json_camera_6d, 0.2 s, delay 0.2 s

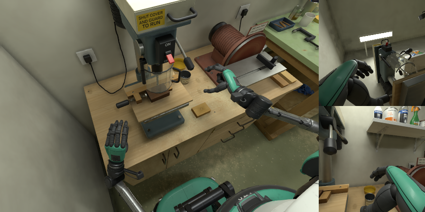R 204 -109 655, -62 -4 78, 11 -99 4, 75, tips 15 2 125, 24 91 125, 6 92 126, -10 40 66, -21 40 59. L -133 82 609, 13 -92 37, -8 36 93, 70, tips 15 -4 124, 21 -89 125, 4 -90 125, -12 -90 121, -27 -90 109. Camera 771, -1 -53 -85
{"right": {"position": [0.204, -0.109, 0.655], "rotation": [-0.777, -0.112, -0.619, 0.114, -0.993, 0.036], "gripper": 0.075, "thumb": [0.015, 0.002, 0.125], "index": [0.024, 0.091, 0.125], "middle": [0.006, 0.092, 0.126], "ring": [-0.010, 0.040, 0.066], "little": [-0.021, 0.040, 0.059]}, "left": {"position": [-0.133, 0.082, 0.609], "rotation": [0.988, 0.154, 0.030, -0.084, 0.360, 0.929], "gripper": 0.070, "thumb": [0.015, -0.004, 0.124], "index": [0.021, -0.089, 0.125], "middle": [0.004, -0.090, 0.125], "ring": [-0.012, -0.090, 0.121], "little": [-0.027, -0.090, 0.109]}}

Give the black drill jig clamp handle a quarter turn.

{"done": true}
